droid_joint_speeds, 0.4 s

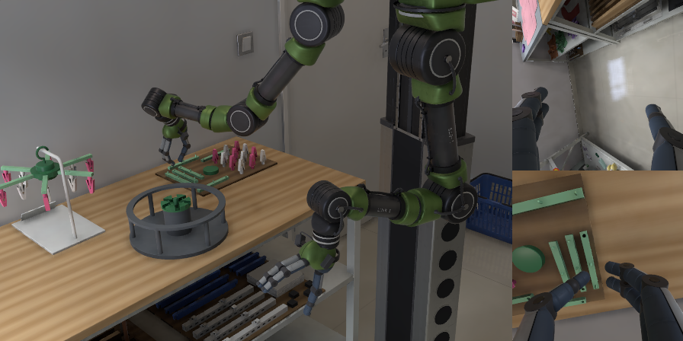R joints 54 32 66 -37 -107 -74, 365 -718 100, 7 -6 -100, 97 22 5, 20, tips 0 -19 146, 12 18 147, -12 18 147. L joints 0 -20 130 0 -105 0, 432 219 124, 71 0 -71, -71 0 -71, 126, tips 0 75 145, 12 -74 147, -12 -74 147. Torso joints 695. Base. Camera 967 1251 955, -38 -83 -41, -90 44 -5

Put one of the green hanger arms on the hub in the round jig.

[0.02, 0.09, -0.19, -0.01, 0.08, -0.04, 0.84, 0.000, 0.000, 0.000, 0.000, 0.000, 0.000, 0.000, 0.000, 0.000, 0.00, 0.00, 0.00, 0.00, 0.00, 0.00, 0.00, 0.000, 0.000, 0.000, 0.000, 0.000, 0.000, 0.000, 0.000, 0.000, 0.000, 0.000, 0.000, 0.000]
